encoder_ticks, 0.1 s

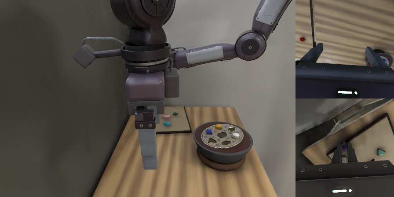R joints 16 3 18 65 12 -81 88, 501 -375 27, -1 0 -100, -88 48 1, 12. L joints 100 40 -114 99 -72 5 148, 486 193 259, 0 0 -100, 0 -100 0, 110. Torso joints 945. Base. Camera 458 473 461, 10 -90 -42, -99 -8 -7
2227,2086,2258,2791,2190,1125,3044,12,3191,2506,751,3176,1232,2106,3733,110,945,0,0,2048

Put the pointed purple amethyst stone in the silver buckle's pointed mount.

2211,2085,2245,2842,2195,1088,3038,0,3191,2506,751,3177,1232,2105,3733,110,945,0,0,2048
